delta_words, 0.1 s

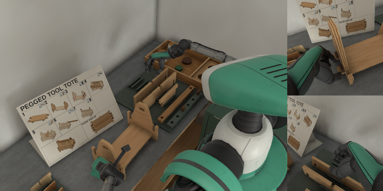R 44 951 1133, -31 90 -31, -87 -13 48, 28, tips 15 25 124, 21 68 125, 4 69 125, -12 68 122, -28 71 109. L -136 1057 652, 23 92 32, 83 -2 -56, 20, tips 15 -22 124, 15 -71 125, 6 -43 74, -10 -39 65, -21 -39 59. Base. Camera 1131, 0 70 71, 100 0 0

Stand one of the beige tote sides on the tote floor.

R right 1 down 22 away 22 cw 5 tipright 5 open 1t500499500i500500500m500500499r500500500l500500500 L left 17 up 30 near 19 tipaway 1 cw 1 tipright 1t500500500i500500500m500500500r500499501l501499499
